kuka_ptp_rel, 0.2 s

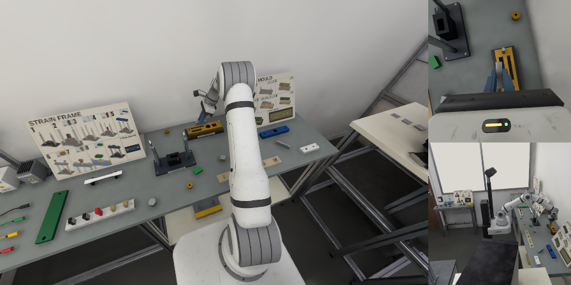R joints 13 49 77 31 61 67, 700 -43 120, 4 46 -89, 99 -11 -1, 14. Torso joints 554. Base. Camera -2 124 734, 63 -22 -75, -33 -94 0

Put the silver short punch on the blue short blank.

PTP_REL {A1 -1.51, A2 2.42, A3 -2.40, A4 -0.27, A5 0.95, A6 -1.74}
GRIP(0.3)
